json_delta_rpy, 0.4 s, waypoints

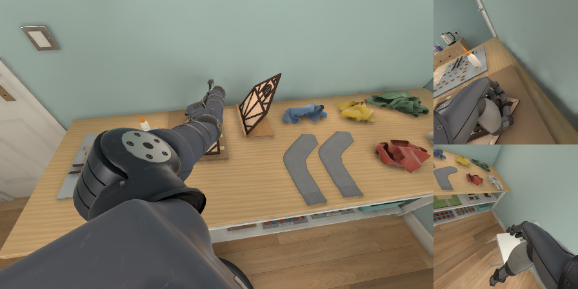R 324 -488 409, 0 0 -100, 100 0 0, 96, tips 15 -12 123, 21 106 124, 4 106 125, -13 107 122, -28 104 102. L 416 725 12, 6 24 -97, 89 -45 -5, 3, tips 18 -33 106, 19 -59 108, 7 -43 69, -10 -41 61, -21 -40 55. Base. Head 55 50. Camera 94 63 653, 37 52 -77, 82 -58 0

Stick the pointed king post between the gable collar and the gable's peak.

{"right": {"position": {"x": 0.3, "y": 0.3, "z": 0.2}}, "left": {"position": {"x": 1.1, "y": -0.9, "z": 2.5}, "rotation": {"roll": 0.3, "pitch": -0.3, "yaw": -0.1}, "grip": 0.08, "thumb": {"thumb_x": 0.0, "thumb_y": 2.9, "thumb_z": 0.4}, "index": {"index_x": 0.0, "index_y": -0.7, "index_z": 0.0}, "middle": {"middle_x": 0.0, "middle_y": 0.0, "middle_z": -0.1}, "ring": {"ring_x": -0.2, "ring_y": 0.7, "ring_z": 0.8}, "little": {"little_x": -0.3, "little_y": -0.1, "little_z": 0.6}}, "base": {"forward": 0.0, "left": 0.0, "turn_left": -0.1}, "head": {"pan": -1.0, "tilt": -0.1}}
